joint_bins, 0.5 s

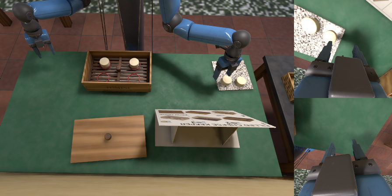R joints 16 -9 127 0 -108 -60, 385 -301 133, 17 -5 -98, 69 -71 15, 56. L joints 72 9 101 5 -101 -38, 234 621 100, 13 11 -99, 54 -84 -2, 68. Torso joints 738. Base. Camera 779 359 847, -38 -10 -92, -27 96 1

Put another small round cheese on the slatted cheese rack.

128 128 128 128 128 128 152 150 181 43 131 160 132 184 128 128 128 128
